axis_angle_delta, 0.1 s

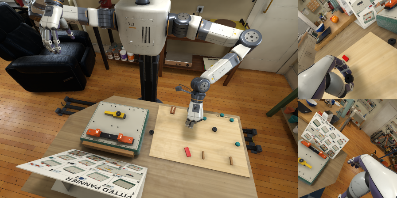R 407 -265 451, 0 0 -100, 100 0 0, 96, tips 15 -12 123, 21 106 124, 4 106 125, -13 107 122, -28 104 102. L 469 347 83, 0 0 -100, -100 -2 0, 19, tips 16 -31 124, 23 -65 125, 6 -65 125, -10 -42 57, -22 -41 52. Base. Camera 889 216 772, -61 -13 -78, -21 98 -1

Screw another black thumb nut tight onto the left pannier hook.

right position: 0.0 0.0 -0.1
left position: 1.9 -3.2 3.1; rotation: 0.00 0.00 1.00 5.5; gripper: 0.4; thumb: 0.1 -1.1 -0.3; index: -0.1 0.6 -0.2; middle: 0.0 0.6 -0.2; ring: 0.0 0.0 0.0; little: 0.0 -0.1 -0.1
base: 0.0 0.0 0.0
